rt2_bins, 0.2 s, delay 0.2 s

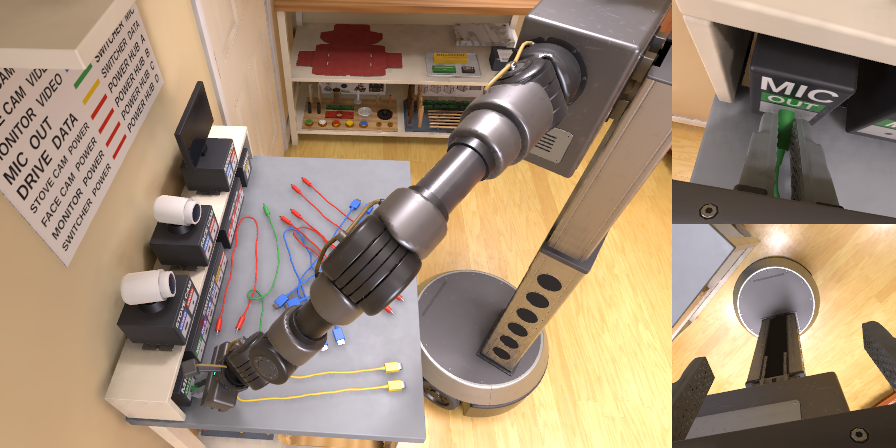R 293 -119 512, 0 0 -100, 0 -100 0, 110. L 353 841 35, 55 37 -75, 55 -83 -1, 11. Base. Camera -55 916 924, 39 -50 -78, -80 -60 -1

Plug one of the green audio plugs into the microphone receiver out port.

0 128 128 128 128 128 128 0 128 128 128 128 128 128 206 128 128 128
